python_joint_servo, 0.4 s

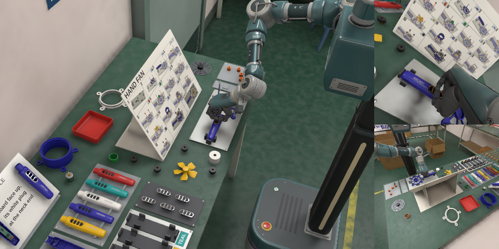R joints 72 14 -114 109 26 -83 113, 427 81 786, 1 0 -100, 100 0 1, 0, tips 17 40 105, 19 51 106, 7 44 65, -10 42 58, -22 41 52. Torso joints 709. Base. Camera 198 1239 1963, 20 -67 -72, -94 -34 5
arm.servo_j([1.250, 0.237, -1.994, 1.902, 0.448, -1.447, 1.976])
arm.gripper.move(0.000)
arm.move_thumb(0.017, 0.040, 0.105)
arm.move_index(0.019, 0.051, 0.106)
arm.move_middle(0.007, 0.044, 0.065)
arm.move_ring(-0.010, 0.042, 0.058)
arm.move_little(-0.022, 0.041, 0.052)
torso.move(0.709)
base.move(0.000, 0.000, 0.000)

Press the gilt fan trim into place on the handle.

arm.servo_j([1.245, 0.237, -1.999, 1.897, 0.449, -1.444, 1.975])
arm.gripper.move(0.013)
arm.move_thumb(0.017, 0.026, 0.108)
arm.move_index(0.017, 0.067, 0.108)
arm.move_middle(0.006, 0.043, 0.073)
arm.move_ring(-0.010, 0.041, 0.066)
arm.move_little(-0.021, 0.039, 0.059)
base.move(0.000, 0.000, -0.001)
